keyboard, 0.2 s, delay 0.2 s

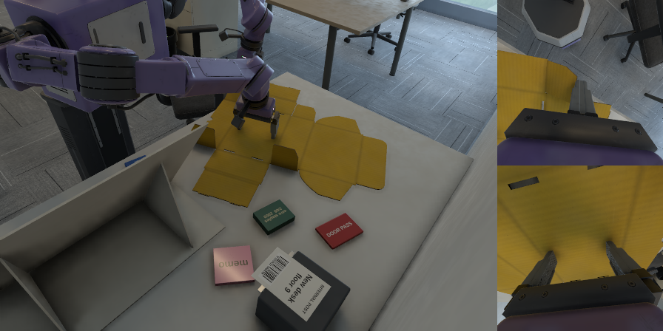R 54 578 748, 10 96 27, -94 0 34, 94. L 8 550 974, -16 98 6, 33 -1 94, 0. Base. Camera 596, 4 70 71, 100 -5 0

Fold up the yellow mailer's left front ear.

L> a7 r9 s20
